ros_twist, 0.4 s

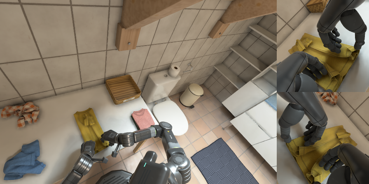R 369 -11 32, 1 7 -100, 85 53 5, 33, tips 14 23 124, 21 71 125, 4 71 125, -12 71 122, -28 74 110. L 362 89 30, 3 -7 -100, -91 40 -5, 33, tips 15 -23 124, 22 -71 125, 4 -71 126, -13 -71 122, -28 -74 109. Base. Camera 108 147 994, 45 -46 -76, -48 -85 23

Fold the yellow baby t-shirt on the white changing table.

right_twist: {linear: {x: -0.002, y: 0.001, z: -0.031}, angular: {x: 0.00, y: 0.00, z: 0.00}}
right_gripper: {position: 0.033}
right_thumb: {thumb_x: 0.000, thumb_y: 0.000, thumb_z: 0.000}
right_index: {index_x: 0.000, index_y: 0.000, index_z: 0.000}
right_middle: {middle_x: 0.000, middle_y: 0.000, middle_z: 0.000}
right_ring: {ring_x: 0.000, ring_y: 0.000, ring_z: 0.000}
right_little: {little_x: 0.000, little_y: 0.000, little_z: 0.000}
left_twist: {linear: {x: 0.000, y: -0.001, z: -0.026}, angular: {x: 0.00, y: 0.00, z: 0.00}}
left_gripper: {position: 0.033}
left_thumb: {thumb_x: 0.000, thumb_y: 0.000, thumb_z: 0.000}
left_index: {index_x: 0.000, index_y: 0.000, index_z: 0.000}
left_middle: {middle_x: 0.000, middle_y: 0.000, middle_z: 0.000}
left_ring: {ring_x: 0.000, ring_y: 0.000, ring_z: 0.000}
left_little: {little_x: 0.000, little_y: 0.000, little_z: 0.000}
cmd_vel: {linear: {x: 0.000, y: 0.000}, angular: {z: 0.000}}
